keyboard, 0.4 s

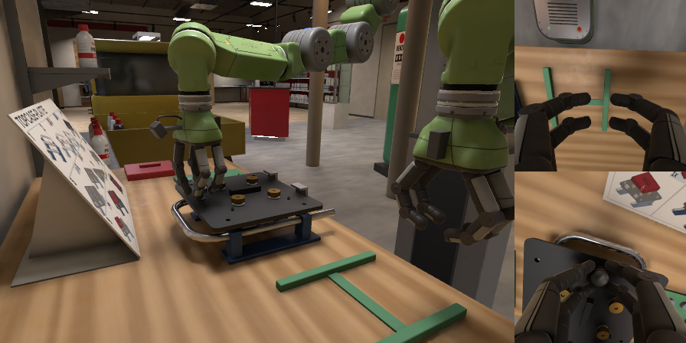R -112 206 601, 0 100 0, -72 0 69, 13, tips 19 -14 146, 18 15 147, -18 14 146, -18 -14 147. L 239 190 376, 0 100 0, 47 0 -88, 24, tips 18 20 131, 18 -20 131, -18 -20 131, -18 20 130. Base. Camera 302, 0 28 96, 100 0 0

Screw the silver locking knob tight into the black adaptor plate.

R> q19
